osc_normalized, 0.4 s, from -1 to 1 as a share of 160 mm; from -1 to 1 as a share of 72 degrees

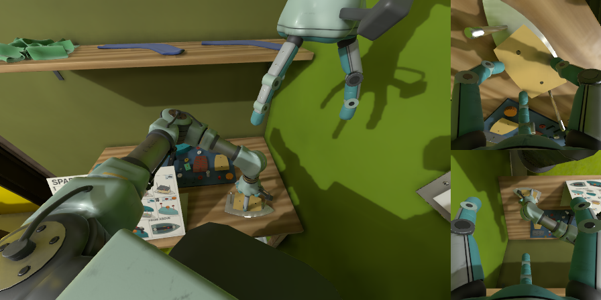R 382 22 556, 0 0 -100, 0 100 0, 142, tips 0 -82 147, 71 41 147, -71 41 147. L 448 80 57, -1 -1 -100, -99 -17 1, 77, tips 0 51 147, 37 -26 146, -34 -26 146. Base. Camera 113 23 680, 64 31 -70, 42 -91 -1

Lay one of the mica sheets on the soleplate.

[0.000, 0.000, 0.000, 0.000, 0.000, 0.000, -1.00, 0.000, 0.000, 0.000, 0.000, 0.000, 0.000, 0.000, 0.000, 0.000, 0.006, 0.000, -0.063, 0.000, 0.001, -0.007, 0.13, 0.000, 0.000, 0.000, 0.000, 0.000, 0.000, 0.000, 0.000, 0.000, 0.000, 0.000, 0.000]
